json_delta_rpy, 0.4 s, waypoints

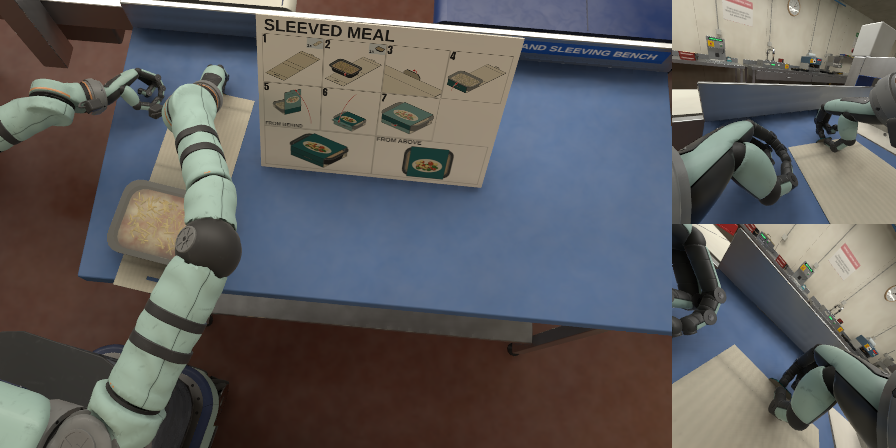R 750 -122 900, 16 2 -99, 99 7 16, 0, tips 15 31 90, 16 43 92, 5 36 62. L 697 -28 917, 6 -79 -61, -100 -7 0, 0, tips 14 -33 90, 17 -42 92, 5 -37 56. Base. Camera 250 -514 1963, 28 8 -96, 30 -95 1

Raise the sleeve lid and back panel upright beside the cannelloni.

{"right": {"position": {"x": -0.2, "y": 0.5, "z": -0.3}, "rotation": {"roll": -0.1, "pitch": 0.3, "yaw": 0.0}, "grip": 0.01, "thumb": {"thumb_x": 0.0, "thumb_y": 4.2, "thumb_z": -2.0}, "index": {"index_x": 0.9, "index_y": -5.2, "index_z": -2.8}, "middle": {"middle_x": 0.0, "middle_y": 0.0, "middle_z": -2.0}}, "left": {"position": {"x": 2.0, "y": -1.0, "z": -0.9}, "rotation": {"roll": 0.0, "pitch": 0.1, "yaw": 0.0}, "thumb": {"thumb_x": 0.7, "thumb_y": -2.0, "thumb_z": 0.1}, "index": {"index_x": 0.0, "index_y": 1.8, "index_z": -1.1}, "middle": {"middle_x": 0.0, "middle_y": -0.2, "middle_z": 0.6}}, "base": {"forward": 0.1, "left": 0.2, "turn_left": 0.0}}
